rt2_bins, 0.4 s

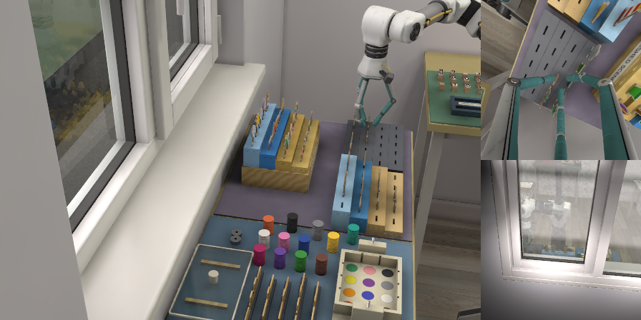R 593 -176 76, 0 1 -100, 99 10 0, 27, tips 0 -20 199, 17 10 199, -17 10 199. Base. Camera 453 1395 937, 26 -80 -54, -95 -31 0

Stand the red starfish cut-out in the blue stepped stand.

0 129 121 99 127 129 128 216 128 128 128 128 128 128 128 128 128 128 128 128
